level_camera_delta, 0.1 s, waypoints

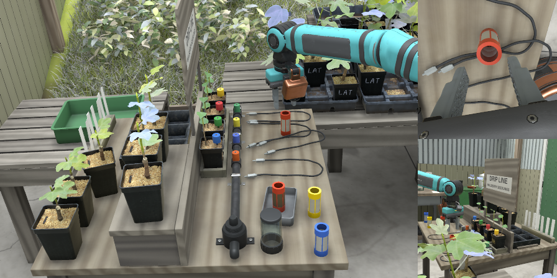R 177 773 1452, 0 100 -1, 97 0 24, 48. Camera 893, -5 52 85, 100 9 0

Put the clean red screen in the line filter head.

R501512507501501500500
